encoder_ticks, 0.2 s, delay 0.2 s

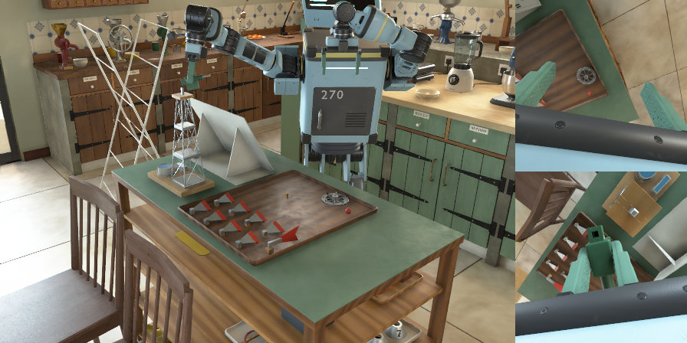R joints 144 50 -119 46 -83 103 -103, 502 -594 1308, 13 -16 -98, -99 -5 -12, 28. L joints 125 -2 -69 77 -70 113 -93, 361 -65 1305, 0 0 -100, 0 100 0, 110. Torso joints 501. Base. Camera 2186 -344 1692, -92 -1 -40, -1 100 -1
3688,2619,695,2569,1103,3220,874,28,3466,2025,1260,2923,1249,3335,994,110,501,0,0,2048

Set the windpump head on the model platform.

3774,2705,690,2664,1018,3213,504,0,3466,2025,1260,2923,1249,3336,994,110,501,0,0,2048
